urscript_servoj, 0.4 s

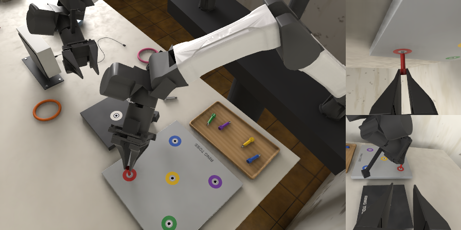R joints 7 66 41 46 24 113, 613 -62 967, 8 93 -36, 99 -5 9, 36. L joints 24 55 62 31 137 52, 625 158 857, 63 52 -58, -66 75 -4, 10. Camera 687 411 1406, -34 -48 -81, -85 53 4
servoj([0.1174, 1.1503, 0.7159, 0.8030, 0.4198, 1.9791]) # right
rq_move(134) # right
servoj([0.4184, 0.9580, 1.0833, 0.5394, 2.3869, 0.9104]) # left
rq_move(219) # left

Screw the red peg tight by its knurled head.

servoj([0.3695, 0.7941, 1.4296, 0.1140, 2.1281, 0.4617]) # left
rq_move(235) # left
